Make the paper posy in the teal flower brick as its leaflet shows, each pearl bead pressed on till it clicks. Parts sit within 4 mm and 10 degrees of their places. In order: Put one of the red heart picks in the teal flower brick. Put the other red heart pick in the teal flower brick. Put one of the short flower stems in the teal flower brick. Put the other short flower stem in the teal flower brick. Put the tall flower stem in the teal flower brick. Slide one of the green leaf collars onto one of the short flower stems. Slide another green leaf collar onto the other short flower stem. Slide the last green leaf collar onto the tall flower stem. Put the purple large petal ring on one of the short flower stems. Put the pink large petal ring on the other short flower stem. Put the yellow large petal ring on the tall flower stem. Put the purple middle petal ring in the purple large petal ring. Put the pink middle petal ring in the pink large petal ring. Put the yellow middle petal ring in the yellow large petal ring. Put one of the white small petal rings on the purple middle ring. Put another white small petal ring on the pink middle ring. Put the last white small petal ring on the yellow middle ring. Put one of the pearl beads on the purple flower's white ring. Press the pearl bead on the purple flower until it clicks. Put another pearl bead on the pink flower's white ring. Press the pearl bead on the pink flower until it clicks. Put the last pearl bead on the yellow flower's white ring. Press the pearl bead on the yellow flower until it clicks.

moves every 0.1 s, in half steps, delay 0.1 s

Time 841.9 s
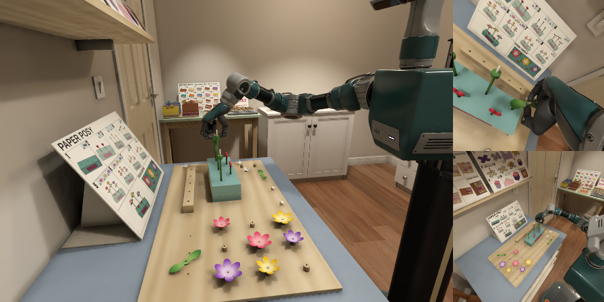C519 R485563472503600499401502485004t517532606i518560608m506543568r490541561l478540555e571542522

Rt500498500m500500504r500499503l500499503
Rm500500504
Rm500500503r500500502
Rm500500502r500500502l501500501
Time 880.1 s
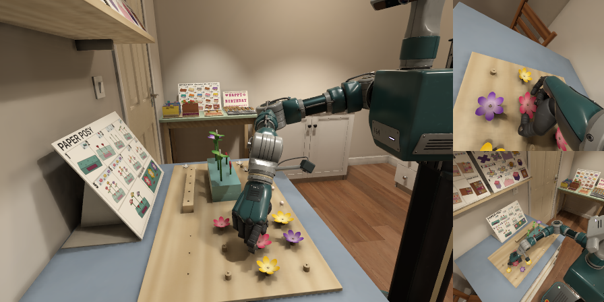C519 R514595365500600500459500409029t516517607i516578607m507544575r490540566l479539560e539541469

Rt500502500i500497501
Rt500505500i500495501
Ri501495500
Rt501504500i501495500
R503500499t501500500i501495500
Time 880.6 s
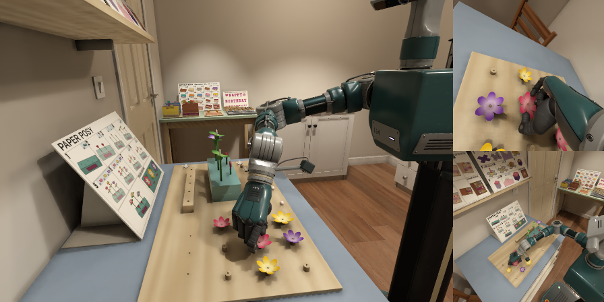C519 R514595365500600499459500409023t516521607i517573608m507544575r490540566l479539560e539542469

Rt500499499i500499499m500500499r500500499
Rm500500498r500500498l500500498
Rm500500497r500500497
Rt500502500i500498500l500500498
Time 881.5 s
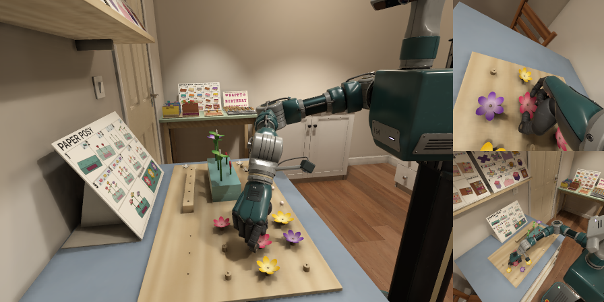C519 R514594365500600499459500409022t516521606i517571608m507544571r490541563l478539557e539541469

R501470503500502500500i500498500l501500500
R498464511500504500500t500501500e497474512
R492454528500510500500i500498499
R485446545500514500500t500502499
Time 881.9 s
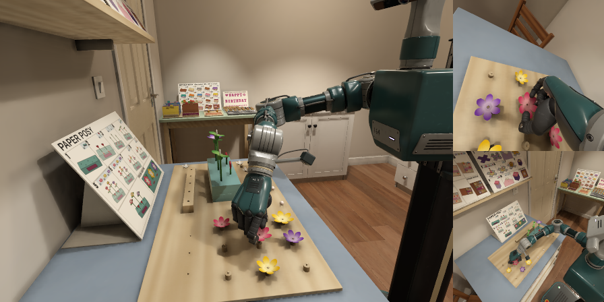C519 R514589366500600499458499409020t516522607i517570608m507544571r490541562l479540557e538538470

R478438559500516500500
R474434571502518501500
R471436578503518499500
R471438583501516498500
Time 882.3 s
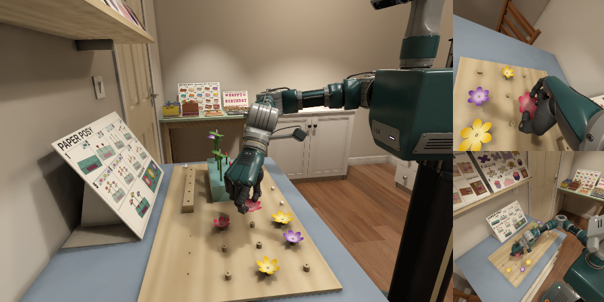C519 R508575380499600499446499416020t517522606i517571608m507544571r490541562l479540557e540529484

R471440583500516500500e522466560
R470442585500516500500e524464557
R470444585500516500500
R470446585503518499500
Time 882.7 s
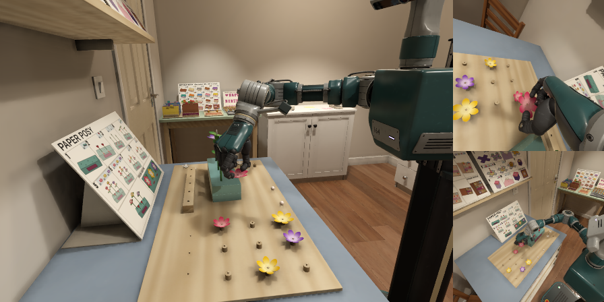C519 R502562399500600499436499423020t517522606i517571608m507544571r490541562l479540557e546522497

R470448585503518499500
R470452580500516500500
R473460572500516500500
R479468562503516499500
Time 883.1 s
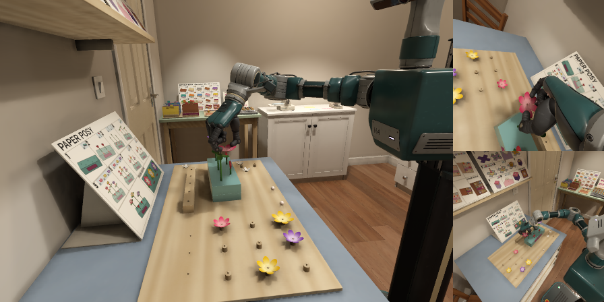C519 R495552417500600499427499431020t517522606i517571608m507544571r490541562l479540557e552519506

R484476546502514501500
R488484532500510500500e512488514
R494494517500506500500
hold
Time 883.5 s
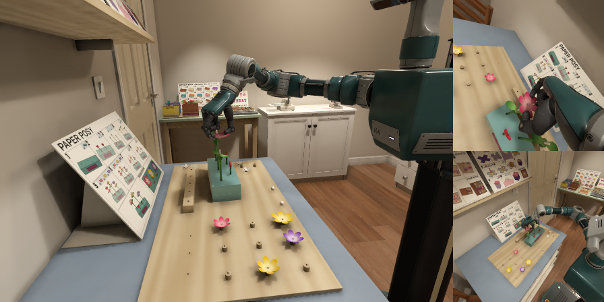C519 R492547426500600499422500438020t517522606i517571608m507544571r490541562l479540557e554517509

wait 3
R502498497
hold
R502498497
hold
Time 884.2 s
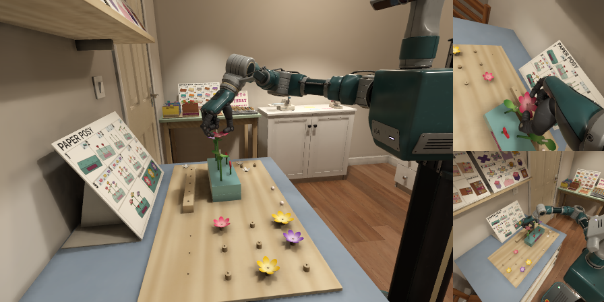C519 R491547426500600500421500439020t517522606i517571608m507544571r490541562l479540557e555516509

hold
R504516498500502500500
R505530496499504502500
R504536498499504502500
R504530498
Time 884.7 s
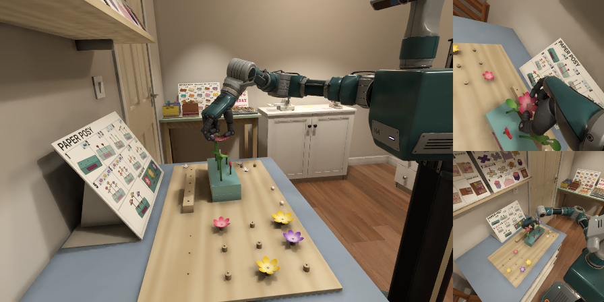C519 R491552426499600499420499440020t517522606i517571608m507544571r490541562l479540557e555519510

R504522498
R502516497
R501514498
R501512498
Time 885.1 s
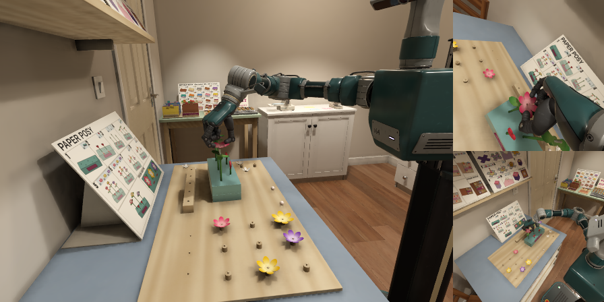C519 R492556426499600499420499441020t517522606i517571608m507544571r490541562l479540557e555520511

R503510499
R504510498
R502512497
R501512498
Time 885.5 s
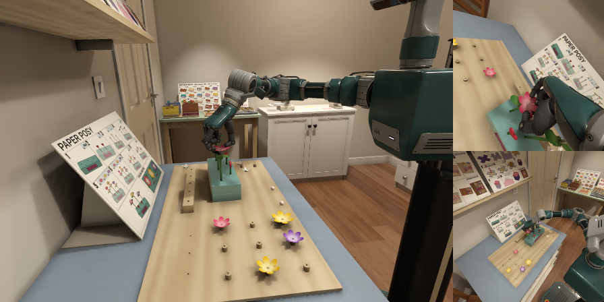C519 R492558426499600499420499441020t517522606i517571608m507544571r490541562l479540557e556522511

R501512498
R503510499
Rt500499500i500499500r500500501
Rt500496500i500503500m500499502r500500502l500500502
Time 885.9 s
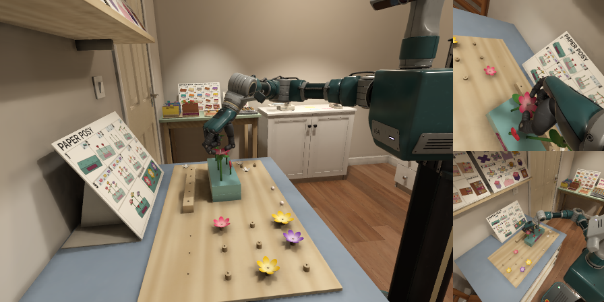C519 R492561426499600499420499441020t517522606i517571608m507544571r490541563l479540557e556523511

Rt498495501i499506500m500499504r500499503
Rt499496501i499507500r500500502
Rt500498500r500500502l500499501
Ri500501500r500500501
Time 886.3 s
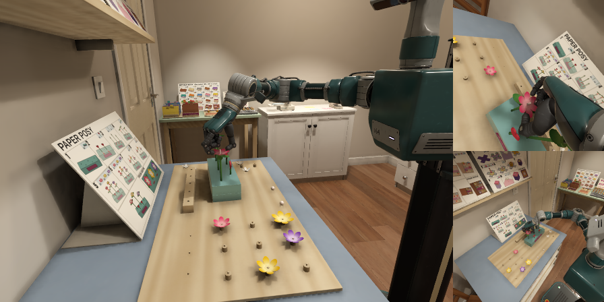C519 R492561426499600499420499441028t516517607i516577608m507543574r490540566l478539559e556523511

R502500497
hold
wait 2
R501484498
R505470496t500499500i500501500
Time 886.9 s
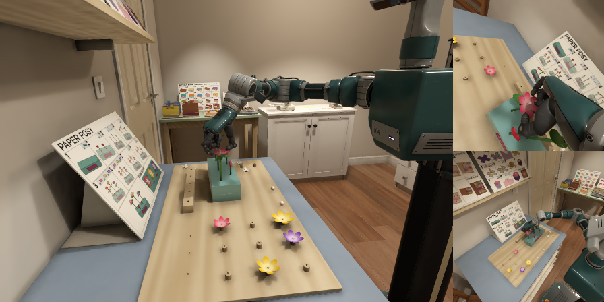C519 R492560426499600499420499441028t516517607i516577608m507543575r490540566l478539559e556523511

R514462485500504500500
R530470469500508500500
R548490452502514501500e488482486
R562514439502518501500
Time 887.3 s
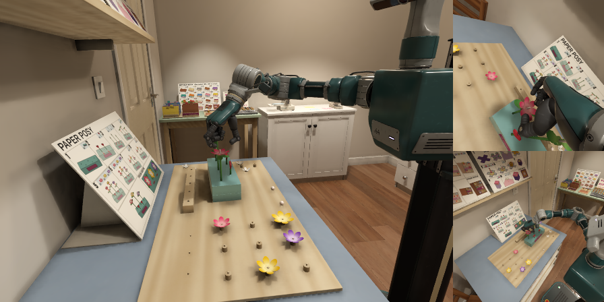C519 R497555421499600499416499445029t516516607i516578608m507543575r490540566l478539559e554519509

R566534433501520498500
R566546433501520498500
R565550434500522500500
R566552437500522500500
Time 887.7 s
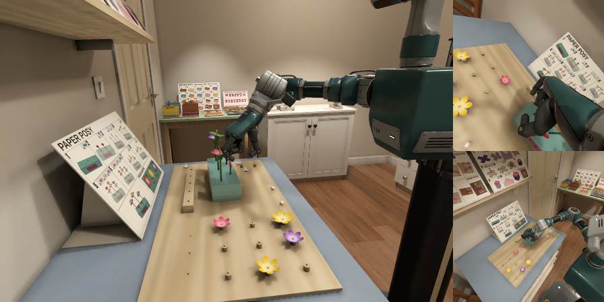C519 R511563407499600499409499459029t516516607i516578608m507543575r490540566l478539559e548522500

R563556438501520498500e465522437
R560560438501520498500
R556560442502520501500
R553560448500520500500
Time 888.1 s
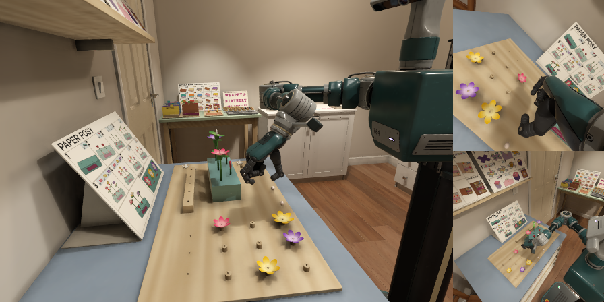C519 R523576395499600500404499473029t516516607i516578608m507543575r490540566l478539559e541528485

R545556457501520498500
R537550466501520498500
R526542476500518500500
R516532484500514500500
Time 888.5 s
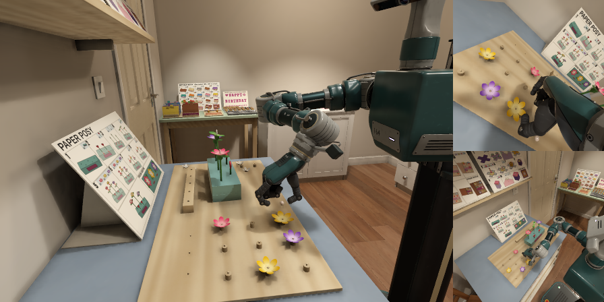C519 R531587387500600500401500487029t516516607i516578608m507543575r490540566l478539559e538537473

R508518491
hold
hold
hold
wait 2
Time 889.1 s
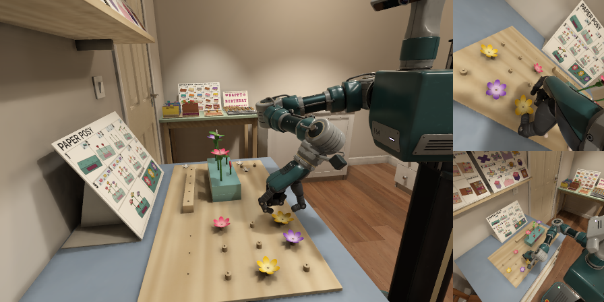C519 R532589386500600500401500490029t516516607i516578608m507543575r490540566l478539559e538538470

R500498500
hold
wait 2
R503512499
R505522499502502501500
